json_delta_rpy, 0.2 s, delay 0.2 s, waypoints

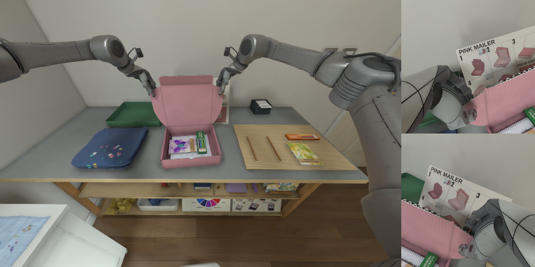R 793 -154 275, -9 34 -94, 100 5 -8, 20, tips 16 32 134, 25 69 136, 6 69 135, -11 69 131. L 788 170 275, -8 -35 -94, -100 1 8, 15, tips 16 -36 133, 24 -65 134, 7 -68 135, -11 -69 131. Base. Head -5 39. Camera 143 -7 537, 77 -6 -64, -8 -100 0

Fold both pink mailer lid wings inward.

{"right": {"position": {"x": -0.1, "y": 0.1, "z": -0.3}, "rotation": {"roll": -0.3, "pitch": -0.2, "yaw": -0.5}, "thumb": {"thumb_x": 0.1, "thumb_y": -0.6, "thumb_z": -0.6}, "index": {"index_x": 0.0, "index_y": 0.2, "index_z": -0.7}, "middle": {"middle_x": 0.0, "middle_y": 0.0, "middle_z": -0.6}, "ring": {"ring_x": 0.0, "ring_y": 0.8, "ring_z": 0.0}}, "left": {"position": {"x": -0.4, "y": -0.4, "z": 0.5}, "grip": 0.19, "thumb": {"thumb_x": -0.8, "thumb_y": 2.8, "thumb_z": 0.8}, "index": {"index_x": 0.8, "index_y": -3.2, "index_z": 1.1}, "middle": {"middle_x": 0.0, "middle_y": -0.9, "middle_z": 0.2}, "ring": {"ring_x": 0.0, "ring_y": 0.1, "ring_z": 0.0}}, "base": {"forward": -0.4, "left": 0.6, "turn_left": 0.0}, "head": {"pan": -0.5, "tilt": 0.7}}
